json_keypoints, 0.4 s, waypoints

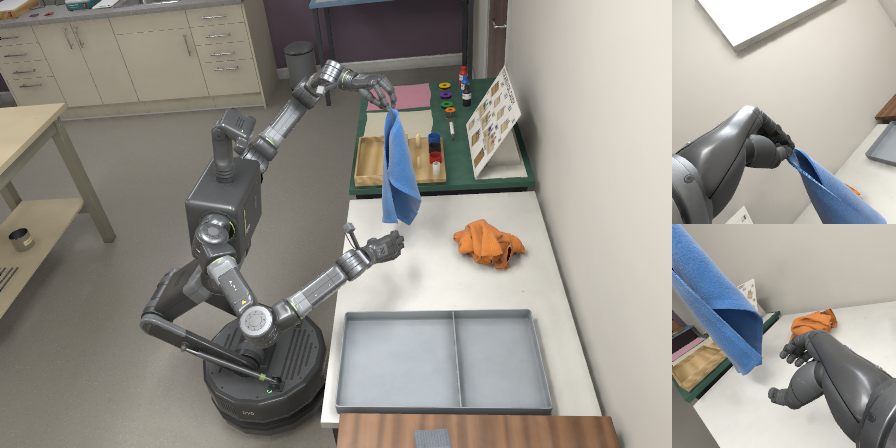R 565 -74 161, -18 86 -48, 96 26 11, 50, tips 15 14 125, 21 79 125, 4 79 126, -12 80 121, -28 82 109. L 587 112 514, 63 -31 -71, -63 32 -70, 0, tips 15 -43 124, 22 -48 125, 2 -53 127, -12 -47 122, -27 -49 109. Base. Camera 801 -1432 1305, -21 76 -61, 98 17 -13
{"right": {"points": [586.3, -177.3, 217.9, 531.3, -83.1, 156.8, 598.7, -64.7, 164.9], "thumb": [14.9, 14.0, 124.7], "index": [21.3, 79.4, 125.5], "middle": [4.0, 79.2, 125.7], "ring": [-12.4, 80.2, 121.4], "little": [-27.7, 82.0, 108.9]}, "left": {"points": [511.6, 149.8, 599.2, 580.9, 115.5, 506.9, 593.6, 109.1, 520.9], "thumb": [15.2, -43.3, 124.0], "index": [22.3, -48.4, 125.0], "middle": [2.3, -53.3, 126.5], "ring": [-12.4, -47.3, 121.9], "little": [-27.2, -49.2, 109.3]}, "base": [0.0, 0.0, 0.000]}

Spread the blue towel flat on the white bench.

{"right": {"points": [595.8, -167.4, 214.5, 534.9, -75.5, 155.4, 601.6, -54.1, 161.9], "thumb": [15.0, 13.7, 124.8], "index": [21.3, 79.5, 125.4], "middle": [4.0, 79.3, 125.7], "ring": [-12.4, 79.6, 121.7], "little": [-27.6, 82.1, 108.9]}, "left": {"points": [522.4, 166.9, 598.1, 582.7, 117.4, 506.4, 593.6, 108.5, 520.5], "thumb": [19.4, -76.8, 105.3], "index": [18.2, -29.5, 115.1], "middle": [5.2, -40.4, 120.4], "ring": [-12.4, -47.2, 121.9], "little": [-27.1, -49.2, 109.3]}, "base": [-0.1, -0.1, 0.000]}
